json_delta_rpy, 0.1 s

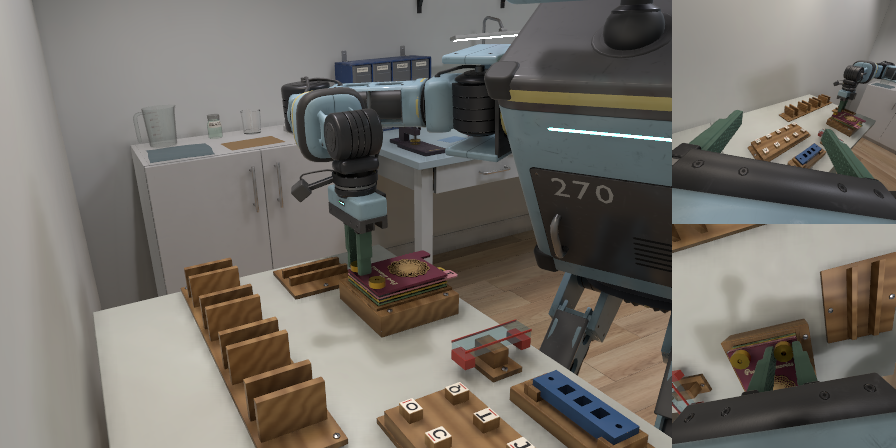R 354 -301 78, -1 0 -100, -37 -93 0, 24. L 432 292 286, 47 -87 -13, -88 -45 -17, 110. Base. Camera 964 249 451, -67 -66 -35, -68 73 -6

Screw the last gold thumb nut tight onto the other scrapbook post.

{"right": {"rotation": {"roll": -0.1, "pitch": 0.0, "yaw": -12.5}, "grip": 0.00}}
